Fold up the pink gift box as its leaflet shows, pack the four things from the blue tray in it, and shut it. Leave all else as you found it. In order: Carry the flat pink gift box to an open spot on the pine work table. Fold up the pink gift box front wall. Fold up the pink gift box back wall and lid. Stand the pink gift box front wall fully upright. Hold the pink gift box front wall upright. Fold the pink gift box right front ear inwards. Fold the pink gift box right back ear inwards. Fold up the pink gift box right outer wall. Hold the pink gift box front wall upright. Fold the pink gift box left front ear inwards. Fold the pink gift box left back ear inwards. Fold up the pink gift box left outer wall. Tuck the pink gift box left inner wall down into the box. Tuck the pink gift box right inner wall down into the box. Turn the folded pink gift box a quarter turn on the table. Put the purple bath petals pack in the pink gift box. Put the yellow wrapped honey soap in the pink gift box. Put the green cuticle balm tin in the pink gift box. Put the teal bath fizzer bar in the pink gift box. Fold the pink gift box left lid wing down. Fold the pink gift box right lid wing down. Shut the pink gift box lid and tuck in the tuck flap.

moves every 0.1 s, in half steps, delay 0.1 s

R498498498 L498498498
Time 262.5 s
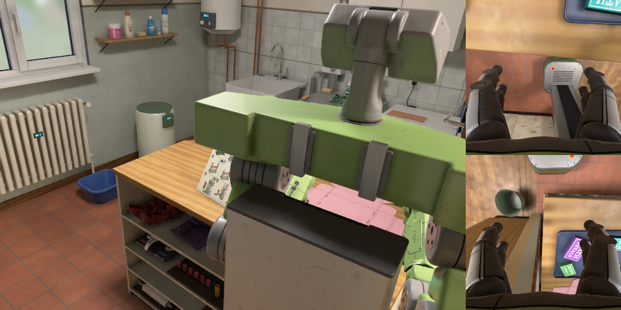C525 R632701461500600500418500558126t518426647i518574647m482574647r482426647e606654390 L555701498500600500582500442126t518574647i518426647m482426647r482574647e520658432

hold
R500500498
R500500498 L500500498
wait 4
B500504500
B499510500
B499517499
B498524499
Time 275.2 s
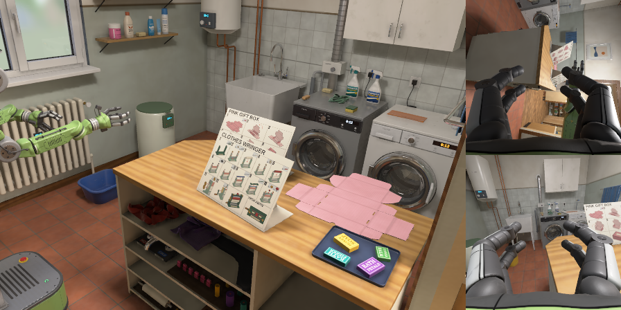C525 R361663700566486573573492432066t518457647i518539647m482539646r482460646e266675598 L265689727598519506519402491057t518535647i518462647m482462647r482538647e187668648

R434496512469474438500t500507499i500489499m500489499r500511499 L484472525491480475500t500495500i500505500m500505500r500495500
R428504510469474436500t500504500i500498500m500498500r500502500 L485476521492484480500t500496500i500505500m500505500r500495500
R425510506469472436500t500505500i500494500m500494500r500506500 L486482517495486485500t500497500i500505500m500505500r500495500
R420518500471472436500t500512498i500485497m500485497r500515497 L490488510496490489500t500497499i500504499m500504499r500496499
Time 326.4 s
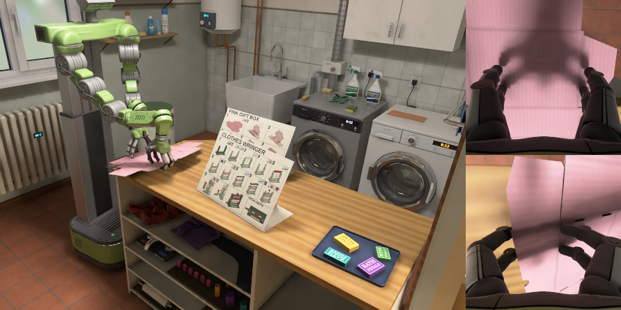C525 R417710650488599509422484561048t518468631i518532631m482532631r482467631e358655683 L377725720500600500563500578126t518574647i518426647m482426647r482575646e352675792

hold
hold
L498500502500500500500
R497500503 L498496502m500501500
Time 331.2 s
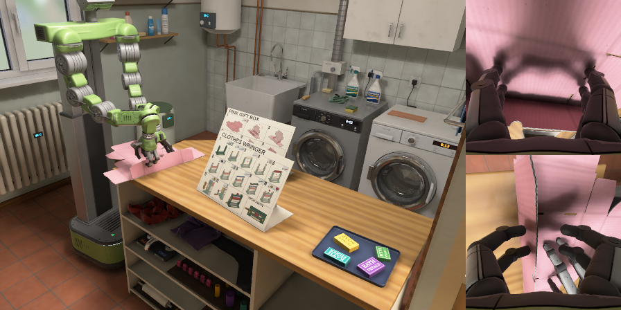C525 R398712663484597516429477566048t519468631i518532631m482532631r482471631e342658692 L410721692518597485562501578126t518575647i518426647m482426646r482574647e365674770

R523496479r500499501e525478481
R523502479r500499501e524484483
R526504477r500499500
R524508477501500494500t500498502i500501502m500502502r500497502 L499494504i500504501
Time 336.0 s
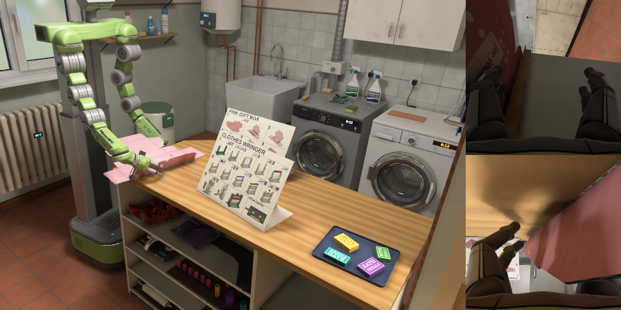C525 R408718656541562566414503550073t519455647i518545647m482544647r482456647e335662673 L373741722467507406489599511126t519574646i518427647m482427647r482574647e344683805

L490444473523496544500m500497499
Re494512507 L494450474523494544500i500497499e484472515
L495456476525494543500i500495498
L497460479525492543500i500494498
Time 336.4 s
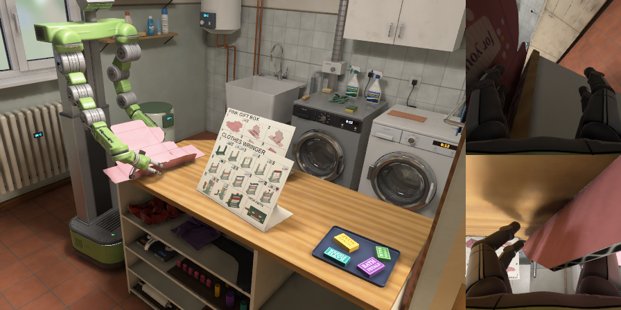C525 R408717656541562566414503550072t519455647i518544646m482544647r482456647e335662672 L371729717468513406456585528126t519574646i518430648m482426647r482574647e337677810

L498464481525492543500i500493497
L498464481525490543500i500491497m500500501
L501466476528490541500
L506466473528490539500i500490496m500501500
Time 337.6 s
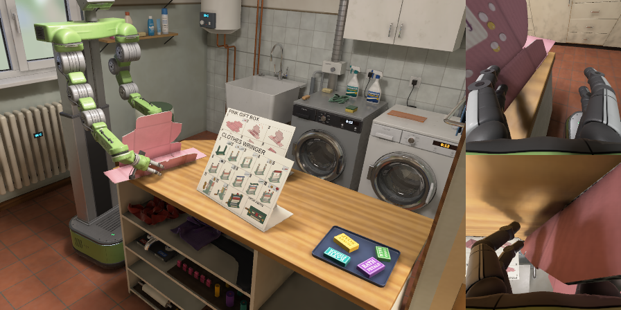C525 R408718656541563566414504550071t519455647i518542647m482544647r482456647e335662673 L376710700471547416407509537126t519574646i518421645m482428648r482574647e344665808

Ri500503501 L522510468509496504500i500505502m500496498
Ri500504501 Lm500494497
L500504498502500500500m500493497
Lm500491497
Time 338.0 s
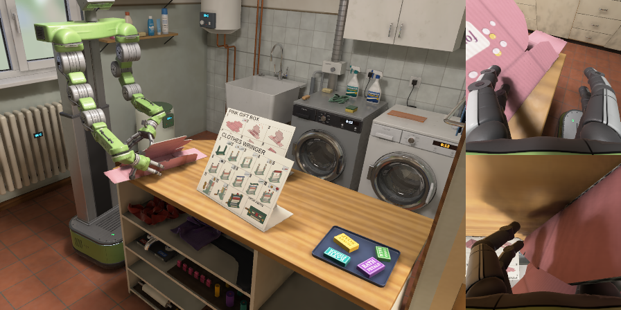C525 R408718656541563566414504550071t519455647i518543647m482544647r482456647e335662673 L381710694473552419405501532126t519574646i518424646m482432648r482574647e349664802

Ri500505501 L500504500i500501501m500490497
L498502510496506499500m500490496
L494498527491514496500m500489495
Ri500506500 L487500538485516493500m500491496
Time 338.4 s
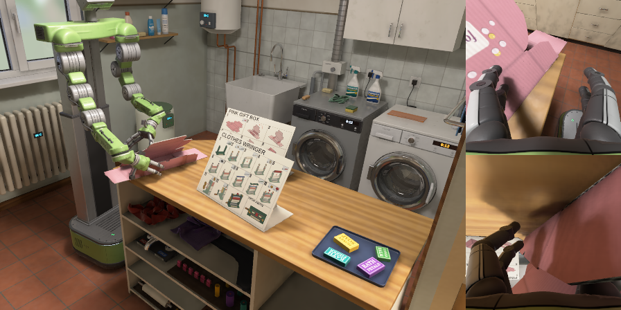C525 R408718656541562566414504550071t519455647i518542647m482544647r482456647e335662673 L381710694472552419406502534126t519574646i518425646m482428648r482574647e349664802

Re495510505 L485506540482514490500e479498520
L481512537478514489500
Ri500506501 L482514533478512487500m500499499
L485518529479510485500m500501500
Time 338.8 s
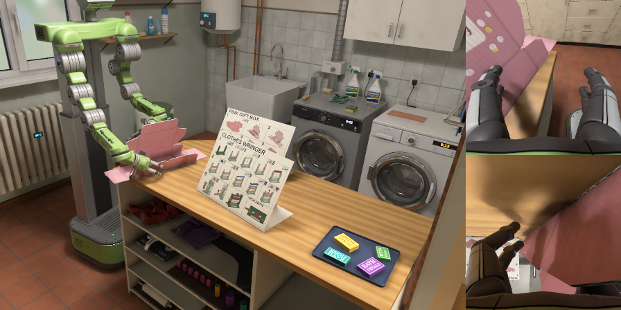C525 R408718656541562566414504550072t519455647i518543646m482544647r482456647e335663673 L378711703467543416411515543126t519574646i518426647m482420644r482574647e344665807

Rt500501500i500505500 L488520524479510485500m500502501
R495506503t500502500i500499500m500497500r500503500 L489520522479510485500m500502501
R495498503t500506499i500492499m500491499r500509499 L489520520479510483500m500502501
R497492503496504501500t500510499i500486498m500486498r500514498 L490518518479508483500m500502501
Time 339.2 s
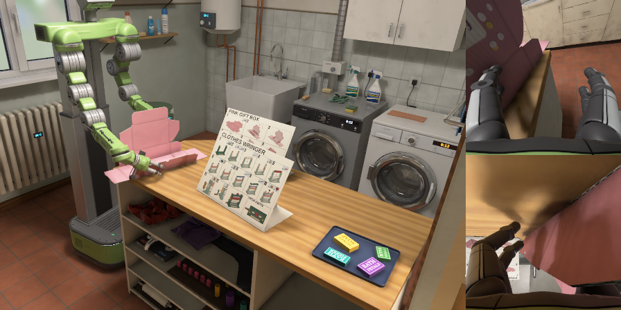C525 R408718656541563566414504550069t519457646i518542646m482543647r482457647e334663673 L375714707465534412416531545126t519574646i518426647m482423645r482574647e341668809

R500488502490510506500t500511499i500484497m500484498r500516498 L490518518481508483500m500502501
R501492504485514513500t500506499i500492498m500492498r500508498 L489516520484508482500m500502501
R503494505484516517500t500494497i500509497m500509497r500489500 L494516519484508482500
R505496505484520517500t500494494i500509494m500510494 L496516516483506484500
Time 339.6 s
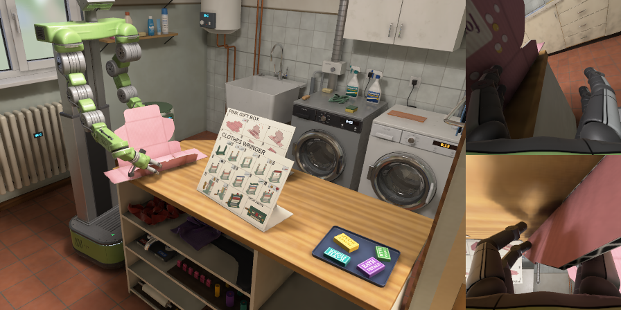C525 R408717656541570558417502556045t519467645i518528643m482528644r482471645e332666679 L373718711464527411424547545126t519574646i518426647m482425646r482574647e339671809

R506498501482520516500t500497493i500506493m500507493 L497518514485506484500
R506500501482520516500t500503492i500500493m500501493 L497518514487504483500
R506500501483520519500t500503495i500497493m500497493 L497516512487504483500t500499500m500501500r500499500
R505498503483520519500t500507494i500496495m500496494 L503514521491506484500i500501500
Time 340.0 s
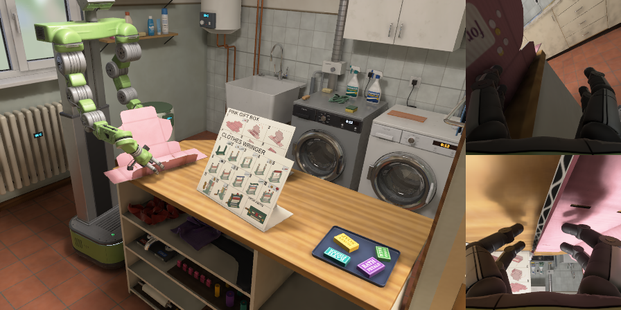C525 R409717655540581543426500568054t519464636i518534635m482536636r482458645e331669685 L373721713464522409432561542126t519574646i518426647m482426647r482574647e339673809

R505498503483520519500t500507496i500496497m500495496 L517510535497508485500
R505498505482518516500t500507497i500496499m500496498 L526510539500510484500t500499501i500501501m500502501r500498501
R503500505484512517500i500496500m500496499 L529512535503512478500t500495502i500507503m500508503r500492503
R500500502489506514500i500496500m500496500 L523510526502512480500t500497500i500502500m500503500r500498500
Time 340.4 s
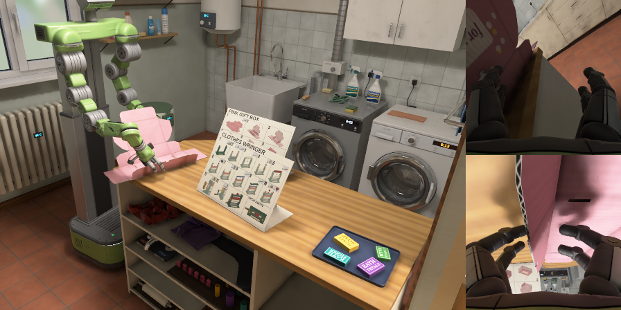C525 R410717655534589529435500576042t519472631i518530631m482531631r482458645e331669688 L376723719462523411441568543126t519573647i518427647m482427647r482572647e340673807

Rt500494504i500496498m500496498r500505498 Lt500498501i500503501m500503501r500498501e505510495
Rt500493502i500499500m500498500r500502496 Lt500495501i500508502m500508502r500492502
R498498502498500502500t500502498i500497500m500497500r500506489e502484502 L503502505501502494500t500498499i500500498m500501499r500499499e498518502
R499496504492500508500t500508497r500509487 L514506518502508484500e506514493
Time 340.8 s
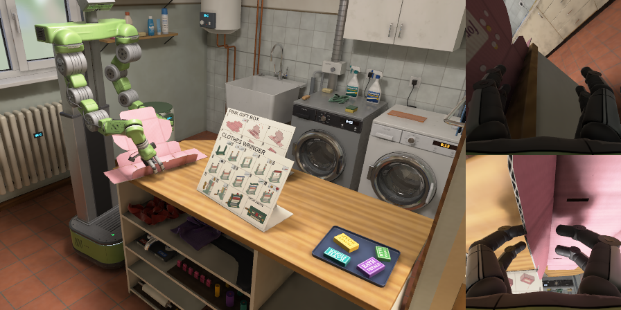C525 R410718655529593524437500578042t519468633i518526630m482526630r482462642e333668689 L379725722459527413450573546116t519566648i518434650m482436649r482565649e341676806

R497500505488500516500i500495500m500495500r500510490 L526512529501514476500t500499498i500498497m500498497r500502497e517508489
R499500504486500517500t500506500r500510496 L532514532502516472500i500502499m500501499r500499499e522504486
R499498504486500517500i500495500m500495500r500510499 L532514532504516472500t500496500i500504500m500503500r500497500e521502488
R497498503486500517500m500496500r500505500 L528514531504516472500t500497500i500505500m500503500r500496500e521500490
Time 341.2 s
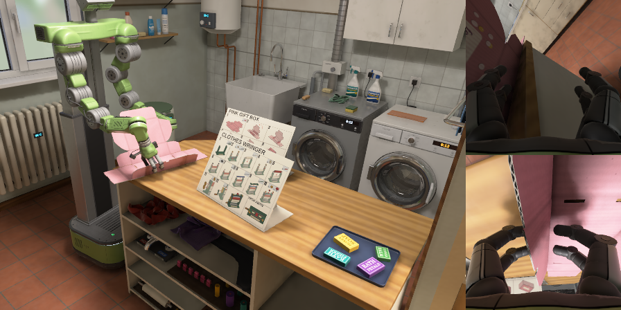C525 R410718656520597516437500578028t519478631i518521630m482522630r482474631e336666691 L384728728457536417468579551115t518565646i518434647m482435647r482565647e345677804

R495498503486500517500t500501500i500495500m500495500r500505500 L528514531504516472500t500497501i500504501m500505501r500495501e520500492
R495498503486500515500t500502500r500505500 L528512531502516472500t500501500i500501500m500501500r500500499e520502492
R497498505486500515500t500503500i500495500m500495500r500505500 L530510531502514472500t500497500i500504500m500504500r500497500e520502494
R497498505486500517500t500504500r500505500 L529508533504514474500m500503499r500497499e517500496
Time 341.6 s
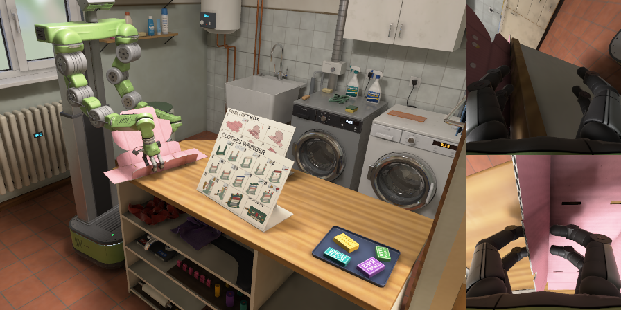C525 R409718656510599507438500578021t519479631i518517630m482517630r482480631e338665692 L390731733456545422487582555109t518562647i518438647m482439647r482562647e348677803

R497500505491500514500t500504500i500495500m500495500r500501500 L529504535504514474500t500496500i500503500m500503500r500496500e517498496
R494500509494500507500t500504500r500499500 L531498536503512478500t500497500i500504500m500504500r500495500
R490498510t500504500i500495500m500495500 L530492540502510480500t500493500m500504500r500495500
R489498512500500500500t500504499i500495500m500495500 L531482544504508484500t500497500i500504500m500504500r500495500
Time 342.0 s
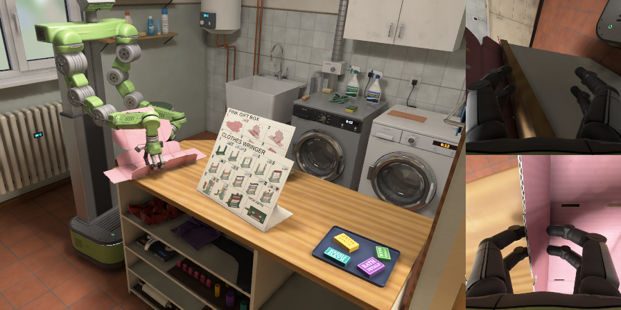C525 R408718656500600500437500578011t519484631i518512630m482512630r482483631e341664694 L397732741457554428507582557100t518558647i518442647m482443647r482557647e351677802

R490500510t500505499i500495500m500495500 L531472546503508486500t500494500i500504500m500504500r500495500
R495498505t500505500i500495500m500495500 L532464548502506490500i500504500m500504500r500495500
R484500496500508500500t500500499i500499499m500499499r500502499 L534460551502504492500t500494500i500504500m500504500r500495500
R460500487500526500500t500502497i500495496m500497497r500506497 L535460553502504492500t500498500i500504500m500504500r500495500
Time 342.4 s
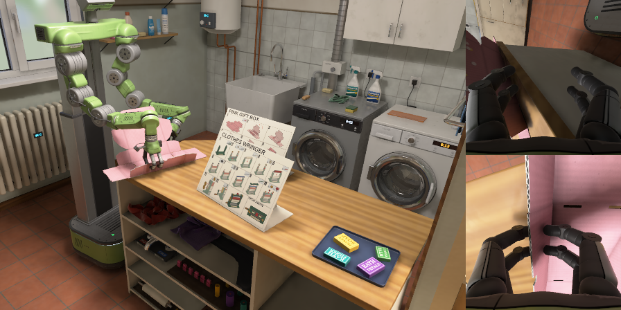C525 R407718658500600500438500578003t519489632i518508632m482506631r482482631e339665695 L404726752459560431519580558087t518551647i518448647m482448647r482550647e355674802

R433500479500542500500t500505496i500491494m500493495r500510496 L535460553502506492500t500495500i500508500m500504500r500495500
R418498473500554500500t500506496i500491494m500492495r500509495 L534460551504506493500t500494500i500504500m500504500r500495500
R411498476500558500500r500507497 L536464547504504493500t500492500i500504500m500505500r500495500
R412500480500560500500r500505498 L542470542502504492500i500504500m500505500r500495500
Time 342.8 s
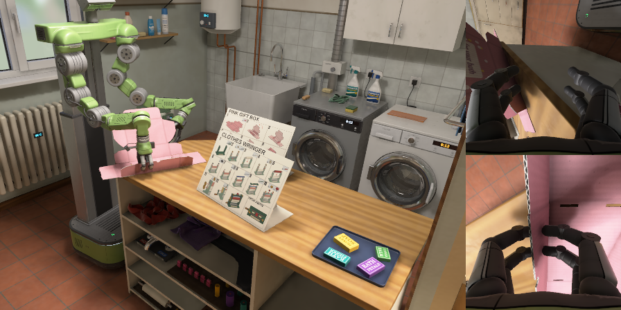C525 R396718654500600500460500592001t519489629i518506629m482505629r482487628e331667696 L411719761461563433524578558076t518545647i518454647m482452647r482545647e359670803

R418500490500560500500 L547478535502504492500t500494500i500504500m500505500r500495500
R430500501502560500500 L551486530502504492500i500505500m500505500r500495500
R444500514502560500500 L553492526502504492500t500495500i500505500m500505500r500495500
R457500527504560501500 L553492526504504493500i500505500m500505500r500495500
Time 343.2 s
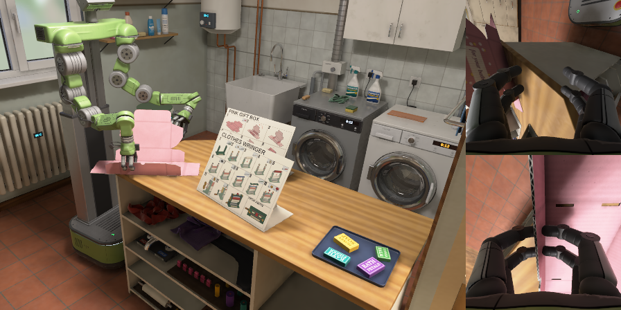C525 R377718652501600500508500600000t519489629i518505629m482505629r482488628e317668701 L422714770462566435531575558063t518537647i518459647m482459647r482539647e371665805

R467500538508560500500 L543494520503502495500i500505500m500505500
R472500543511560496500 L520496511i500501500m500501500r500499500
R478500544512560494500 Lt500495499i500507499m500507499r500493499
R481500547512560494500 L496498499500500498500t500499500i500502500m500502500r500499500
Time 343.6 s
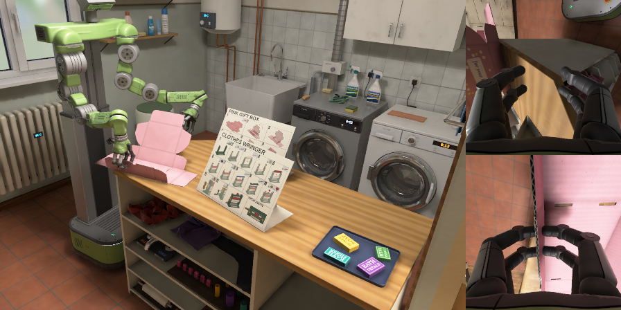C525 R372718659503600504544495590000t519490629i518505629m482505629r482489628e312667706 L430714773463567436534574559056t518535647i518463647m482463647r482535647e376664806

R490500555510558492500 Lt500501500i500502500
R503502566508558492500 L498498500m500499500
R514502573509560490500
R521500579509560490500e459506534
